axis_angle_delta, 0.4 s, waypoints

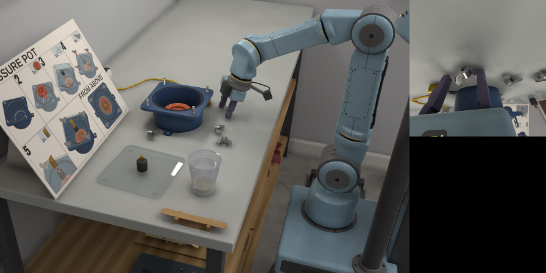R 394 -17 18, 23 14 -96, -54 84 -1, 51. Camera 132 1173 732, 22 -81 -55, -96 -29 3

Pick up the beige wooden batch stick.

position: 0.1 0.1 -0.6; rotation: -0.01 -1.00 -0.02 0.1; gripper: 0.8
